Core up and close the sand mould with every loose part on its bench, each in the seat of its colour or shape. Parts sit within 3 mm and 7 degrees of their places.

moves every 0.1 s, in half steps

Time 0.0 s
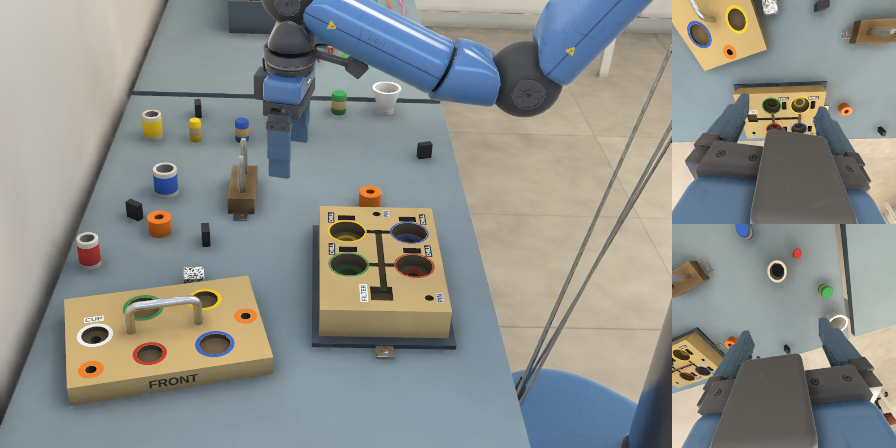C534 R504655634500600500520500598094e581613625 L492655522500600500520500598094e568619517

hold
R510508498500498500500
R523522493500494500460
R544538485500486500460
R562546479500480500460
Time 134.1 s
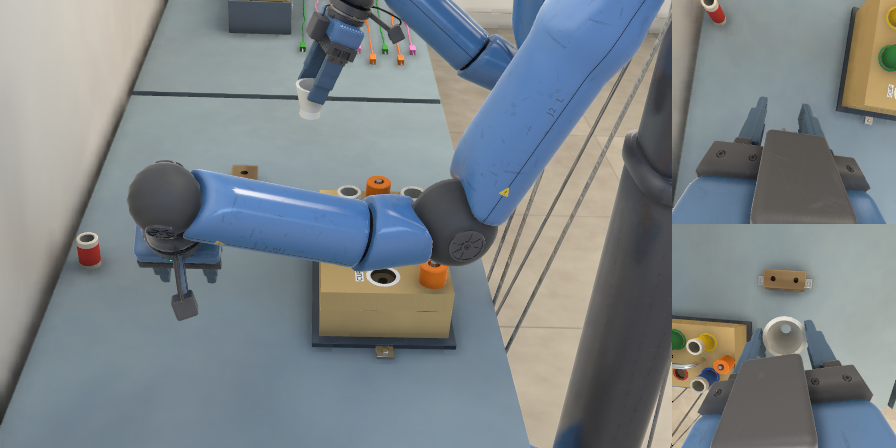C534 R498658580462592490472499596057e586645570 L463671476499582557600500502046e541637458

R499484410500474500500
R504486408498474499500
R508486407498476499500
R513488407499476497500
R517490407499474497500
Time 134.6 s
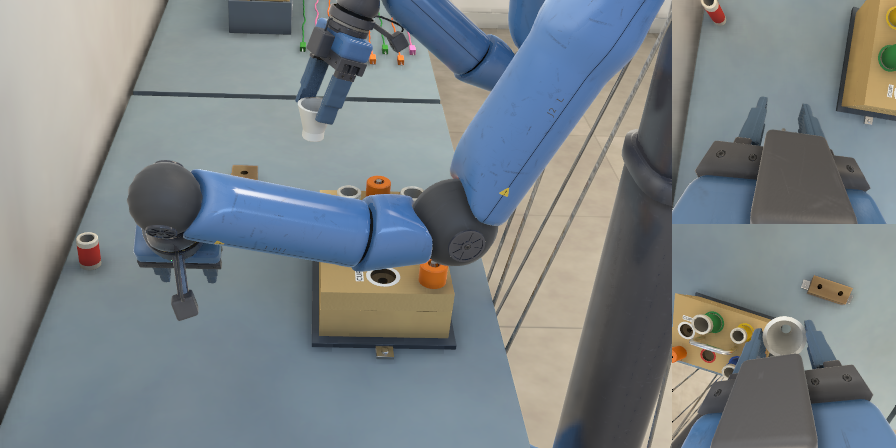C534 R500654554467593482450499587057e585645574 L463671476499582557600500502046e541637458

R524490408501474498500
R528490407501476498500
R531494406499476497500
R535496406500474496500
R537498407502474496500
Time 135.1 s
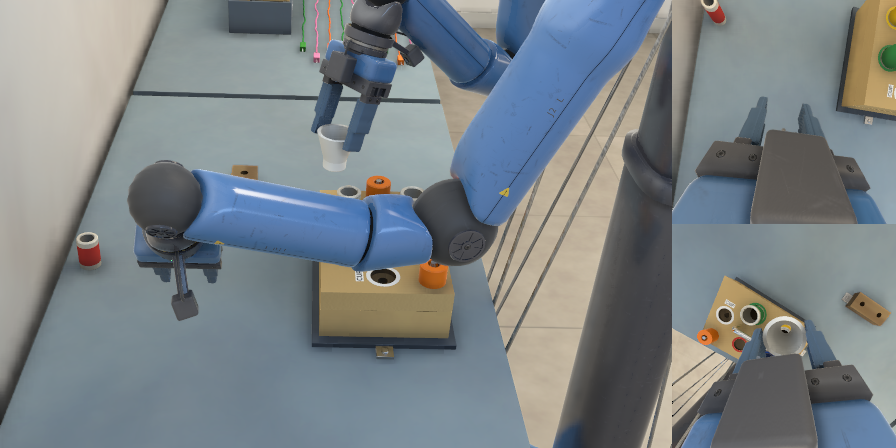C534 R509653529474594476431500572057e580645575 L463671476499582557600500502046e541637458

R541502407502476496500
R544504406502476496500
R546510407502474496500
R545522408503476497500
R543536414503478497500
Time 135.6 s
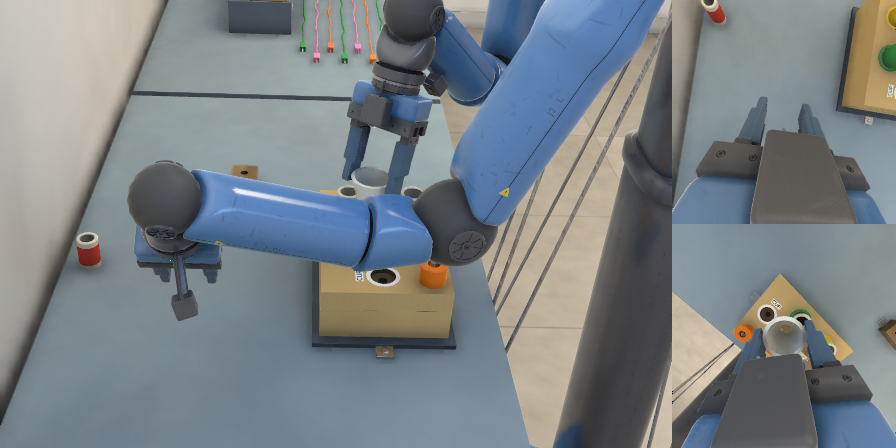C534 R521657503482595475416499555057e573645571 L463671476499582557600500502046e541637458

R535554432501482498500
R525568454499486497500
R512564477
R503550493500498500500
R500528500
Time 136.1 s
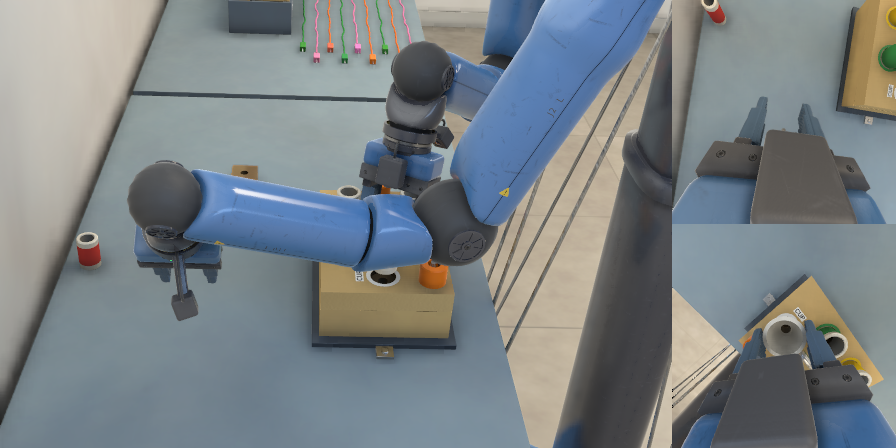C534 R526672495486596474412500548057e575645572 L463671476499582557600500502046e541637458

R500508500
hold
hold
R500502500
R500506500
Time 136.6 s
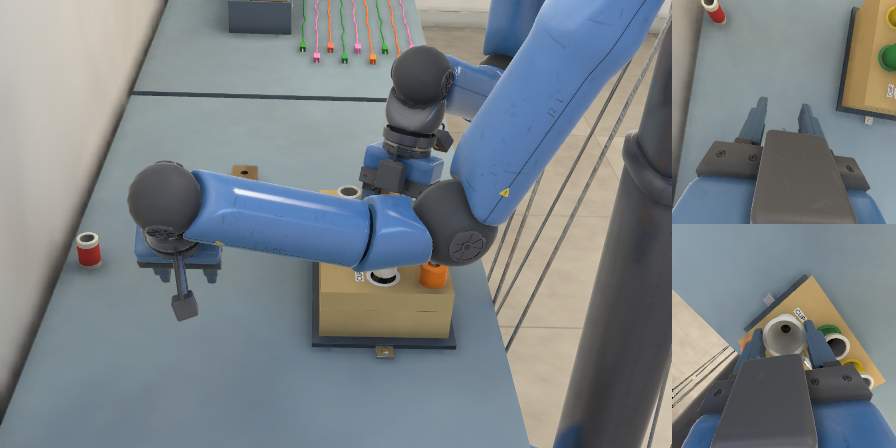C534 R525673495486596474412500548057e575645572 L463671476499582557600500502046e541637458

R500508500
R500510500
R500510500
R501510498
R501508498
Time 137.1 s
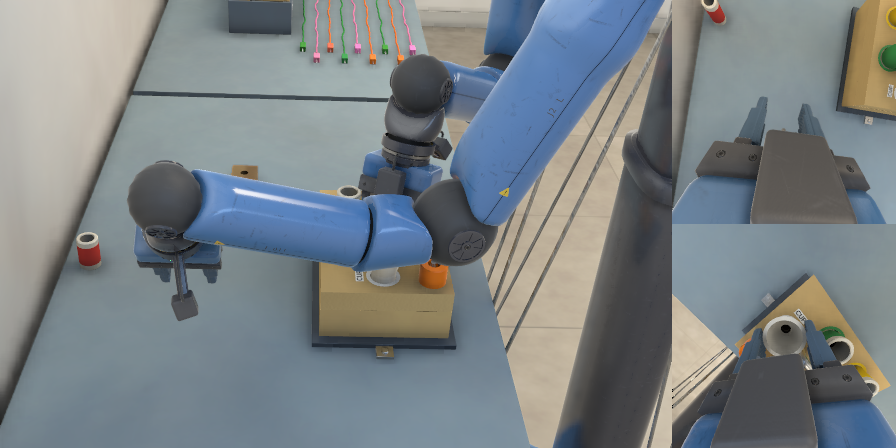C534 R525676495486596474412500548057e576645573 L463671476499582557600500502046e541637458

R500508500
R499506502
R500502500
R500502500500500500510
R500502500500500500509
hold
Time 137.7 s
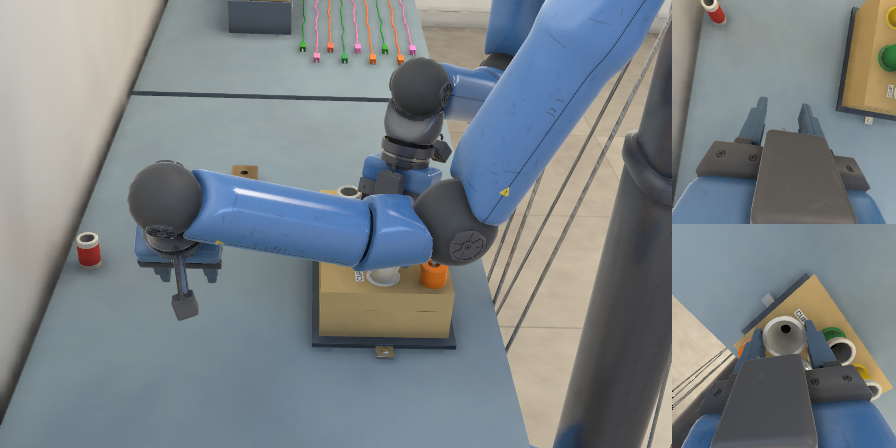C534 R525677495486595474412500548057e576645573 L463671476499582557600500502046e541637458

hold
hold
hold
hold
hold
R500480500
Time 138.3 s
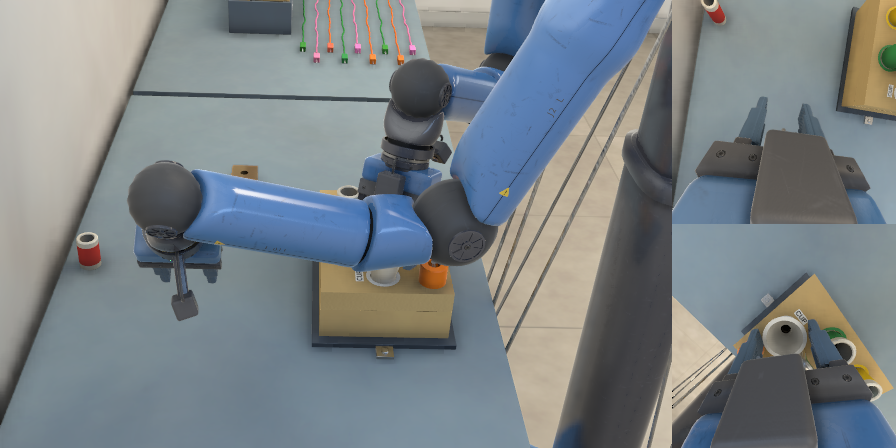C534 R525677495486596474412500548066e576645573 L463671476499582557600500502046e541637458

R497462501500502500500
R481460504500504500500
R460466511498508499490
R434476516497514501500
R411486522497518503500
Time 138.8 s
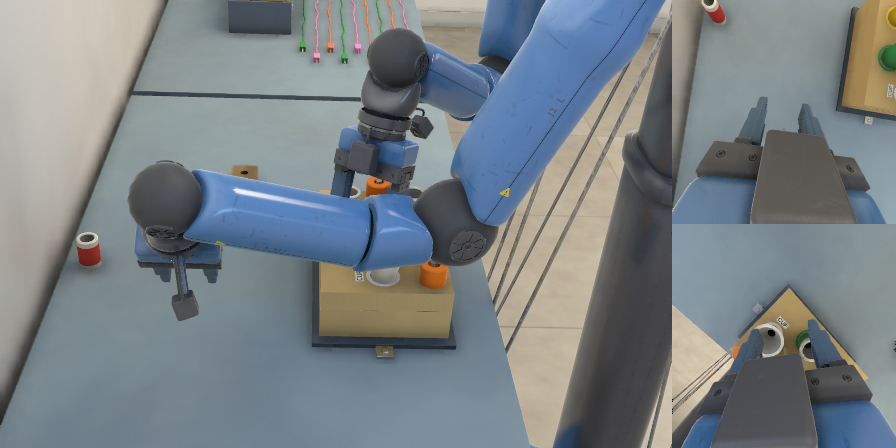C534 R514668497483595473416501555066e572645569 L463671476499582557600500502046e541637458

R401496526496520505500
R397504529496522505500
R397512529496522505500
R398516527496522505500
R398520527498522505500
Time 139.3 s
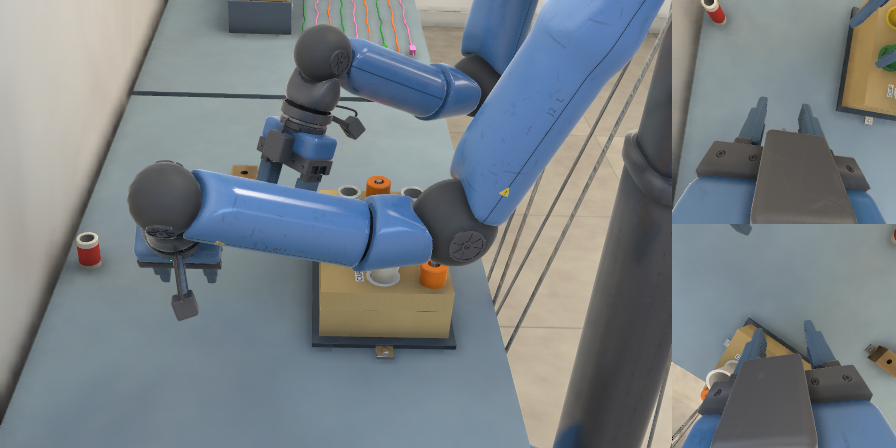C534 R485670505475593474429501571056e563644564 L463671476499582557600500502046e541637458

R396524526498520505500
R396526528498520505500
R396528528498522505500
R397528529498522505500
R398528527498522505500
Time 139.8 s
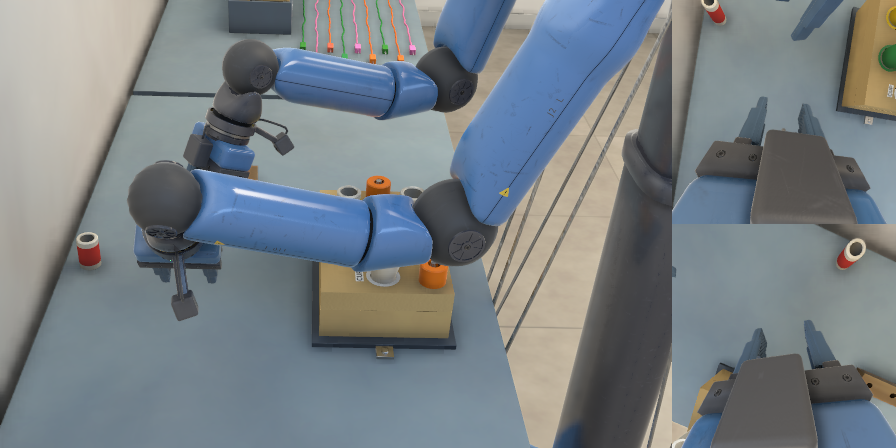C534 R456678513466591477445500583056e549640560 L463671476499582557600500502046e541637458

R398530527497522507500
R397530529497522507500
R397528529498522505500
R398526527498522505500
R405524526499520506500
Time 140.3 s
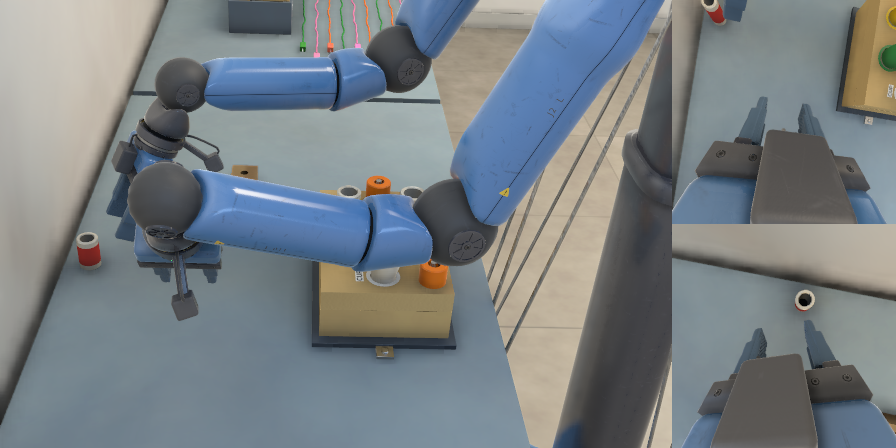C534 R428686521458589483463501593056e530631557 L463671476499582557600500502046e541637458

R416520522499518506500
R438516516500512504500
R460512511499508502500
R483506503499504502500
L502498501
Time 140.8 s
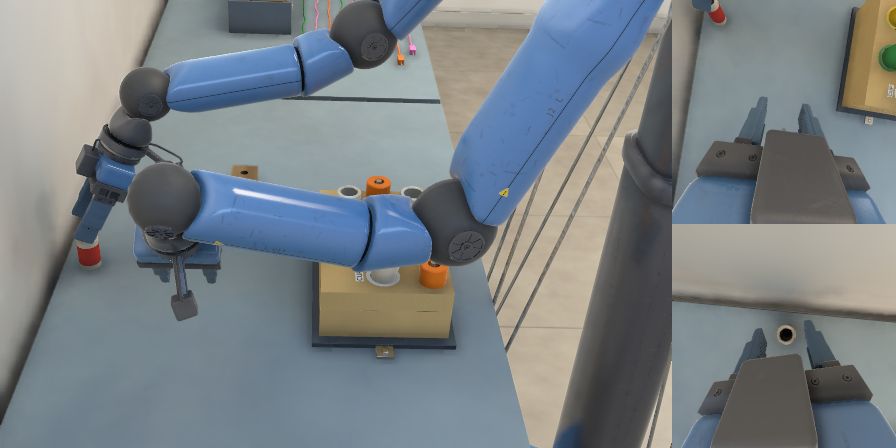C534 R415689525454588486472500596056e517622555 L463671476499582557600500502046e541637458

R503500499
R501500498
hold
R500502500
R500514500
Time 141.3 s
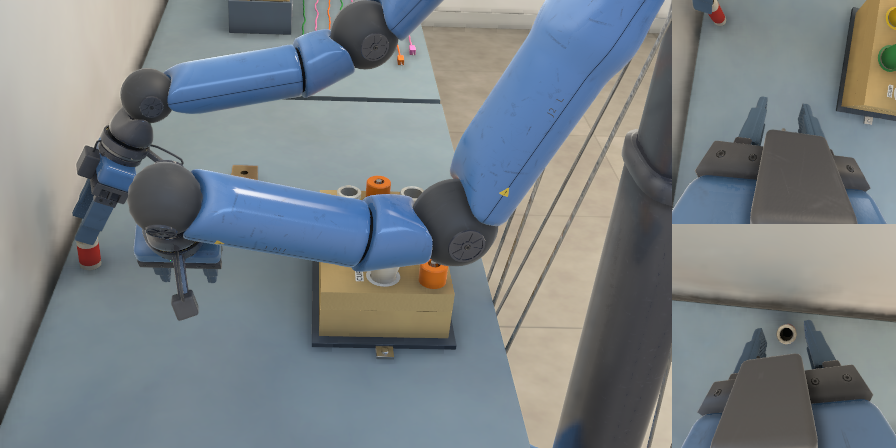C534 R415690525454588486471500596056e517622555 L463671476499582557600500502046e541637458

R500528500
R500534500500502500500
R499532502500502500460
R500524500500500500460
R500510500500500500460
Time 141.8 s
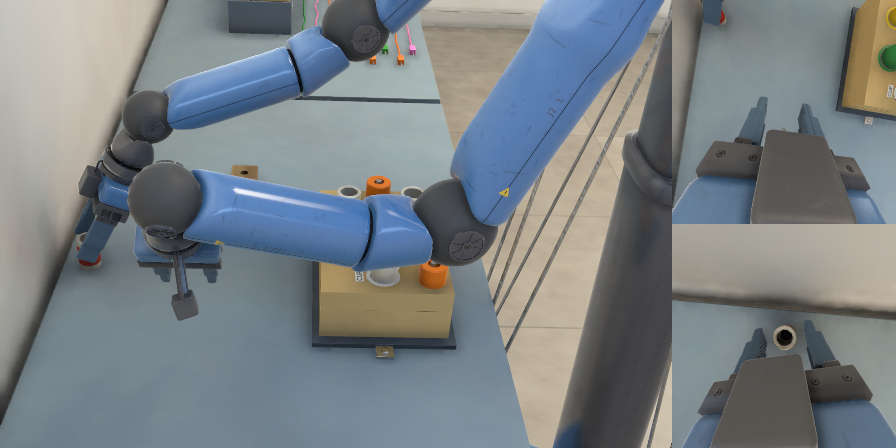C534 R415698525454588487472500596056e514618554 L463671476499582557600500502046e541637458

R500502500
hold
R500500500500500500460
R502500501500500500469
hold
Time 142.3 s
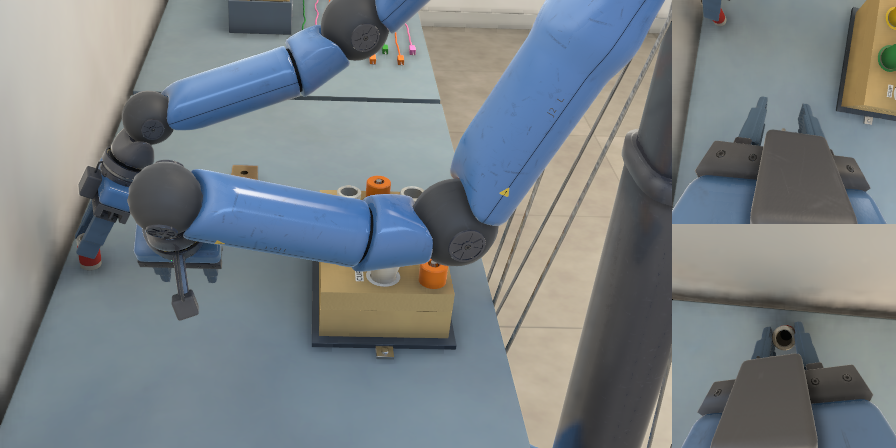C534 R415698525454588487472500596031e513618554 L463671476499582557600500502046e541637458

R500500500
hold
hold
R519482497500496500500
R539462496500490500500
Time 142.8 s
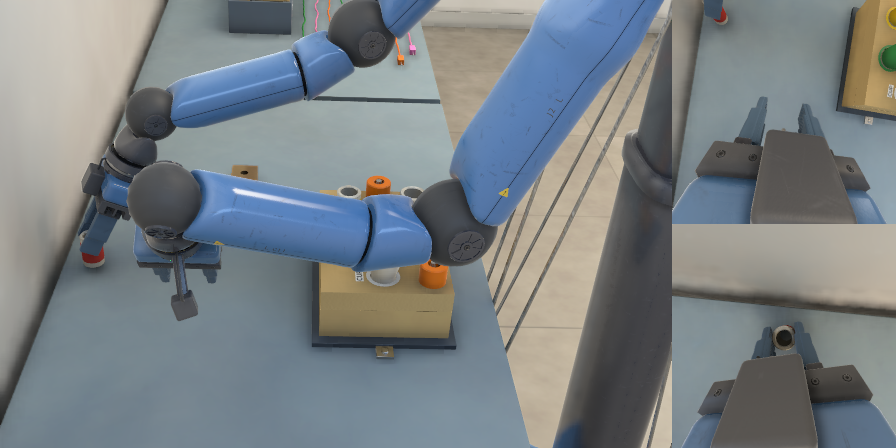C534 R418696524455588486470500595031e516621555 L463672476499582557600500502046e541637458

R562456493500484500500
R578456491500480500500
R592456490500478500500
R597452488500476500500
R600452487500474500500
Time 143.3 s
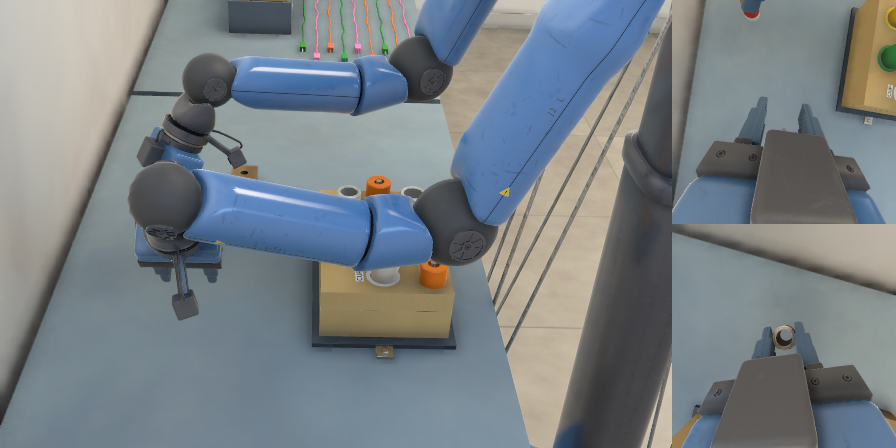C534 R441683522458588477452500588031e539637561 L463671476499582557600500502046e541637458

R602454486500474500500
R604454487498474499500
R604452487499474497500
R604452487501474498500
R603452489500474500500
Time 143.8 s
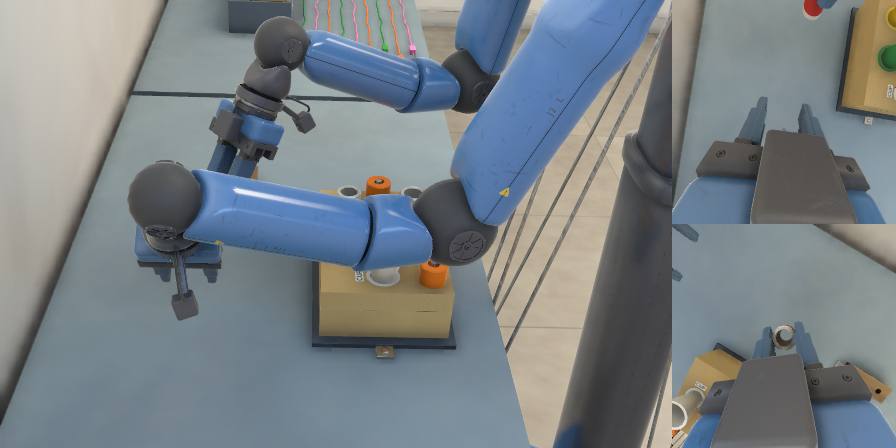C534 R470669519465588468432500573031e559643566 L463671476499582557600500502046e541637458

R604454487500474500500
R602456486501474498500
R604458487501472498500
R603462489498474499500
R603468489498474499500
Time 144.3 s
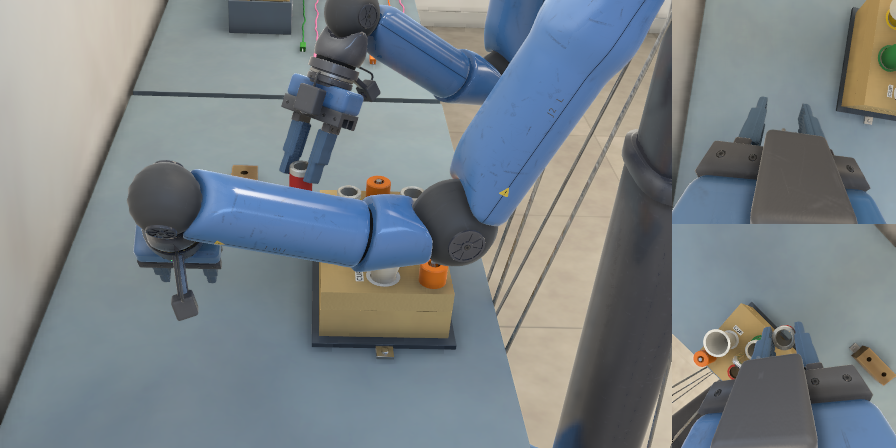C534 R498658515473588460416500555031e574645572 L463671476499582557600500502046e541637458

R606474488501474498500
R605484490501474498500
R603496489500474500500
R602514488500474500500
R599530489499474497500
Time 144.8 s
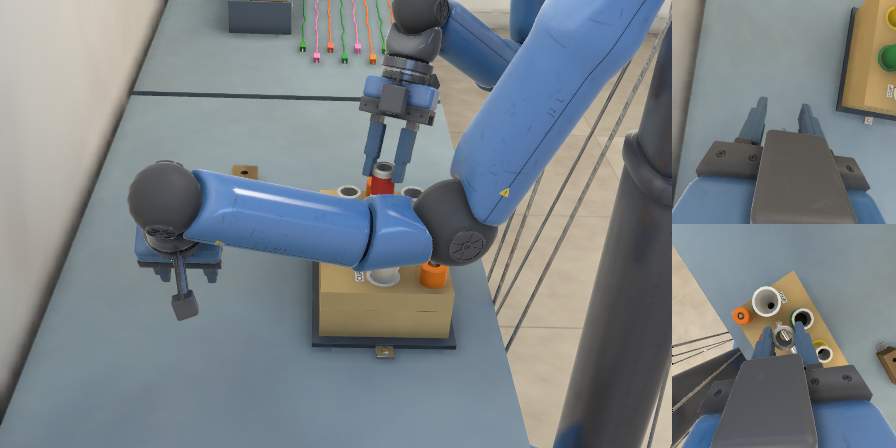C534 R527657512484588455406499533031e588644583 L463671476499582557600500502046e541637458

R582550493499478497500
R559570496500484500500
R534570498
R512556499
R503534499
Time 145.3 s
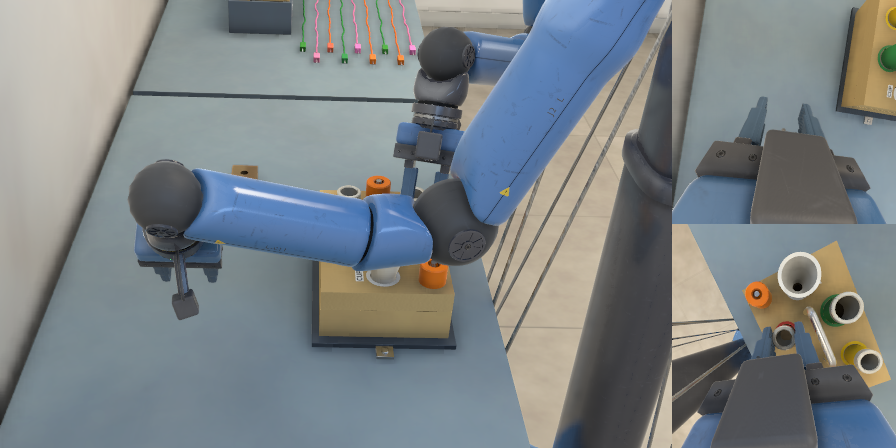C534 R538674511488588454403500524031e596640596 L463671476499582557600500502046e541637458

R500514500
hold
hold
hold
R500502500
R500506500
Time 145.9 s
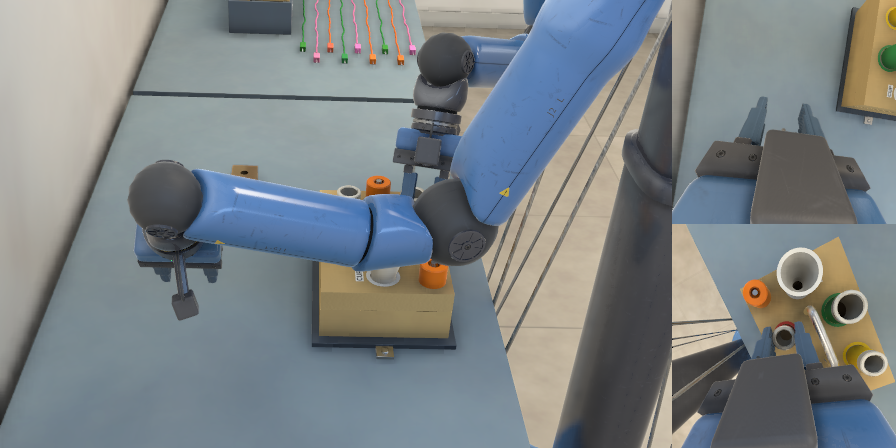C534 R538675511488588454403500524031e597640597 L463671476499582557600500502046e541637458

R500508500501498498500
R500508500
R501510498
R500510500
R500508500
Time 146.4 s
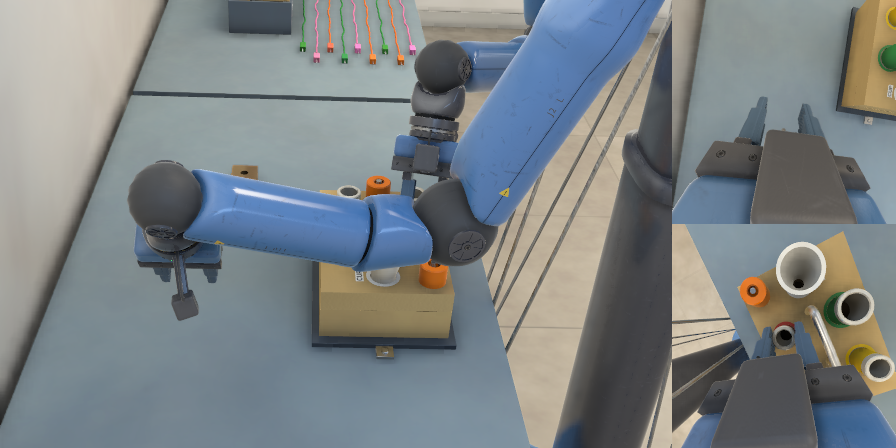C534 R538678511489588454403500523031e597640597 L463671476499582557600500502046e541637458

R500508500
R500506500
R500502500500500500510
hold
hold
hold
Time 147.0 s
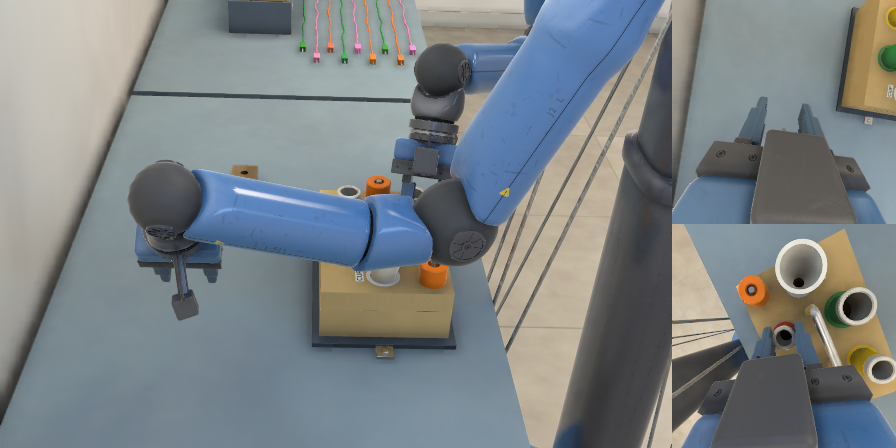C534 R538679511490588454403500523035e597640597 L463671476499582557600500502046e541637458

hold
hold
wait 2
R502484501
R501468503
R498460505500504500500
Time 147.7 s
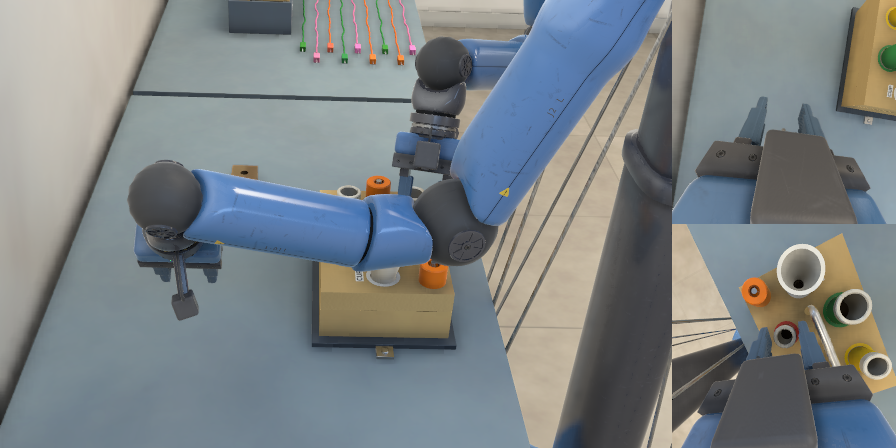C534 R538675512489588454403500523041e597640596 L463671476499582557600500502046e541637458

R492458514500506500500
R484460532502512501500
R472464553503522499500
R463474573503530497500
R457482588505536498500
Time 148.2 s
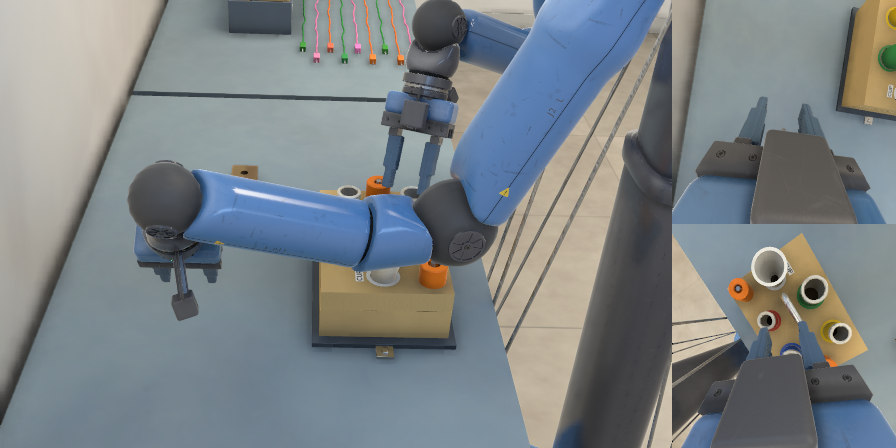C534 R532665523483589458408501539041e602639593 L463671476499582557600500502046e541637458

R453490595505538498500
R453496595505538498500
R453502595506538496500
R453504595506538496500
R452508597506538496500
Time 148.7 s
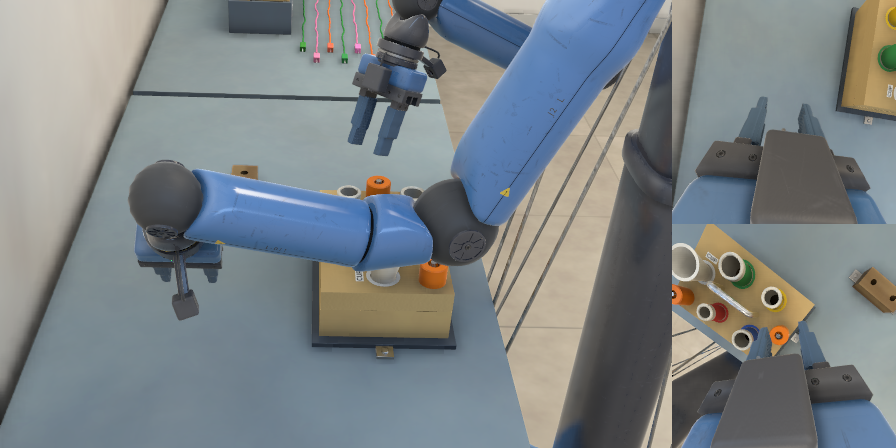C534 R519664549473591470428501569041e609639578 L463671476499582557600500502046e541637458

R452510597506540496500
R454510598506540496500
R454512598504538495500
R454512598504538495500
R455512596504538495500
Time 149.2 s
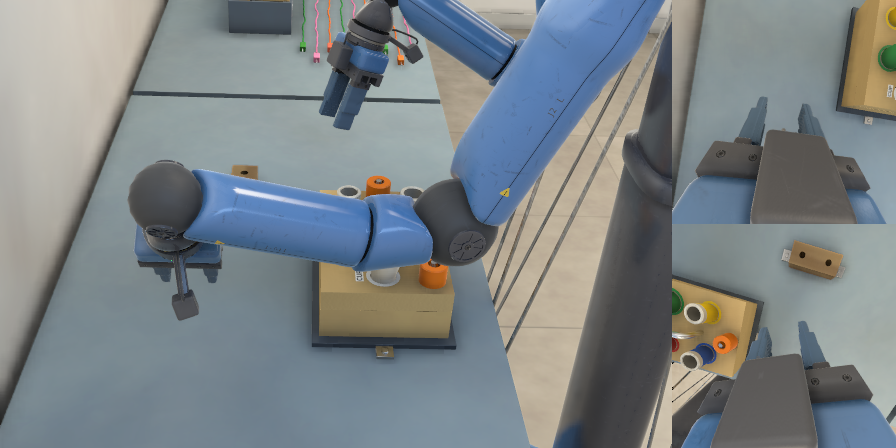C534 R506667576468593484457501590041e597643568 L463671476499582557600500502046e541637458

R455512596504538495500
R455512596502538495500
R459512591502536495500
R464510580502534495500
R474508558502524496500
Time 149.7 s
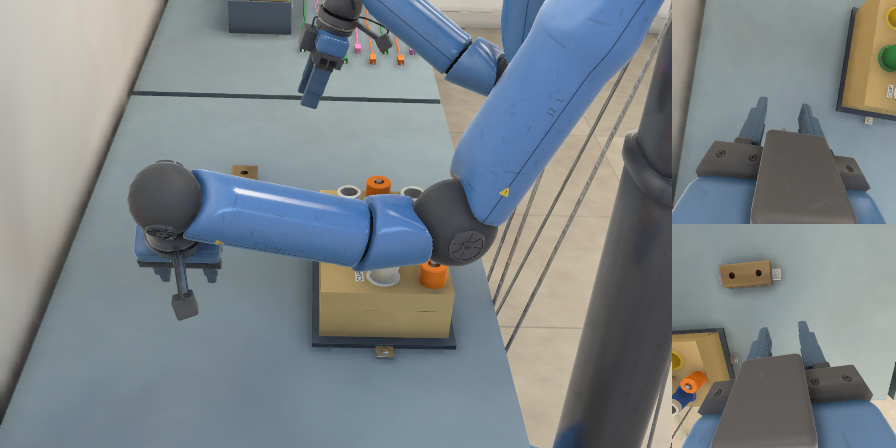C534 R495670601470595497491501600041e579645571 L463671476499582557600500502046e541637458

R483506538501516498500
R492504518
hold
hold
hold
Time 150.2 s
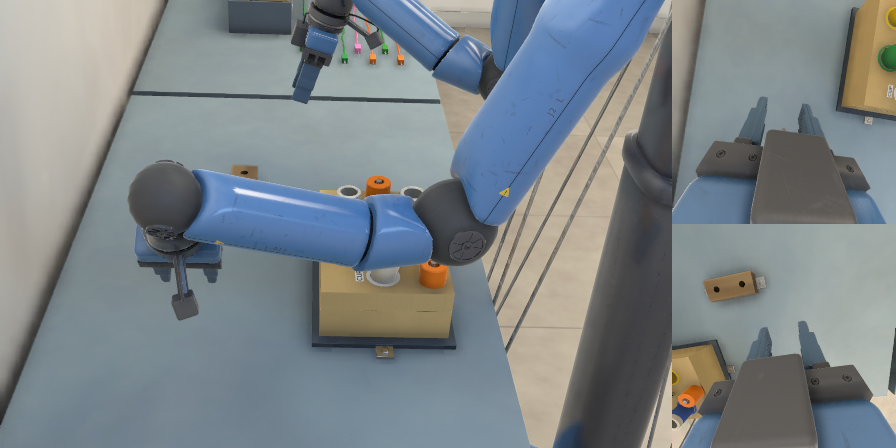C534 R493671606470596499498500600041e576645573 L463671476499582557600500502046e541637458

hold
hold
hold
hold
hold
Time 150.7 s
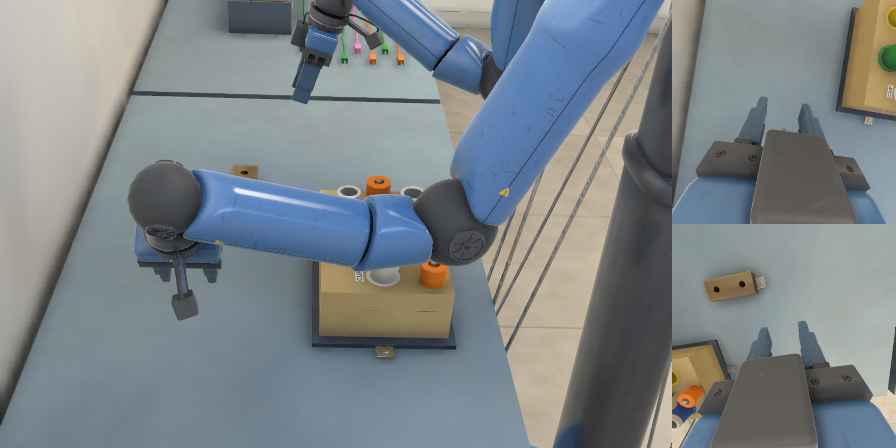C534 R493671606470595499498500600041e576645573 L463671476499582557600500502046e541637458

hold
hold
hold
hold
hold
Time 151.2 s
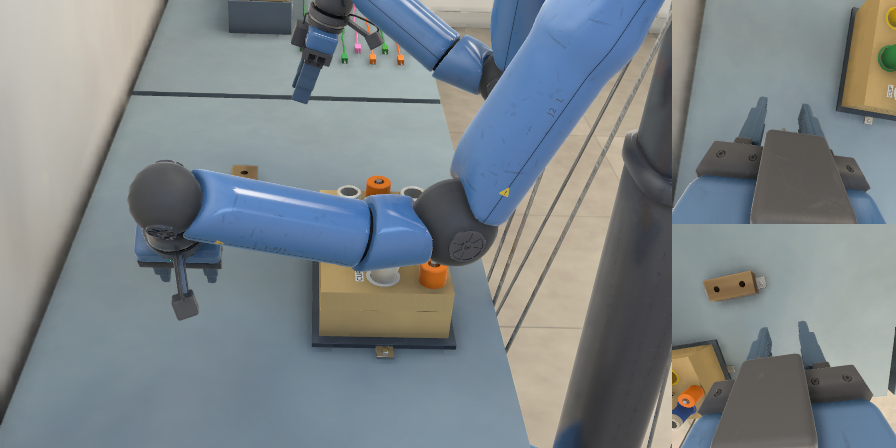C534 R493671606470595499498500600041e576645573 L463671476499582557600500502046e541637458

done
